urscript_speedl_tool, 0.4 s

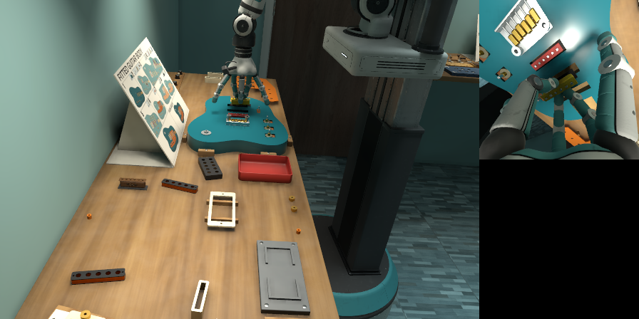R 41 511 1358, 2 100 -6, 0 6 100, 10, tips 0 -15 146, 91 -30 145, 7 10 147, -8 10 146, -92 -30 144. Base. Camera 600, 4 49 87, 100 -7 0

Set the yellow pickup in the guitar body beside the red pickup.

speedl(in_tool([0.010, 0.006, 0.020, 0.19, -0.04, 0.01]), a=5)
rq_move(255)
set_thumb([0.000, 0.000, 0.000])
set_index([0.000, 0.000, 0.000])
set_middle([0.000, 0.000, 0.000])
set_ring([0.000, 0.000, 0.000])
set_little([0.000, 0.000, 0.000])
set_base([0.000, 0.000, 0.000])
